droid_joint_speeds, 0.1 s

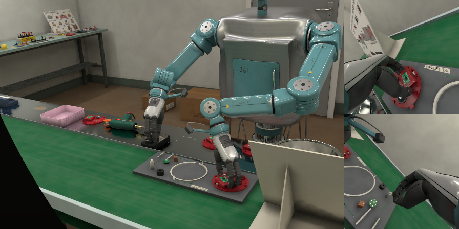R joints 48 31 -39 107 27 -70 28, 595 -149 114, 18 6 -98, 94 30 19, 15, tips 16 30 124, 24 62 126, 7 59 125. L joints 76 11 -84 74 36 -106 124, 572 123 32, 0 0 -100, -43 -90 0, 50, tips 15 -15 125, 24 -80 126, 6 -81 125. Torso joints 228. Base. Camera 1399 627 624, -71 -61 -36, -63 77 -6

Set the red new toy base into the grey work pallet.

[-0.49, 0.40, 0.31, 0.46, -0.23, 0.83, 0.03, 0.99, 0.000, 0.000, 0.000, 0.000, 0.000, 0.000, 0.000, 0.000, 0.000, 0.12, -0.10, -0.09, 0.18, -0.05, 0.18, -0.47, 0.66, 0.005, -0.043, -0.010, 0.000, 0.020, 0.000, 0.000, 0.018, -0.005, 0.000, 0.000, 0.000, 0.00]
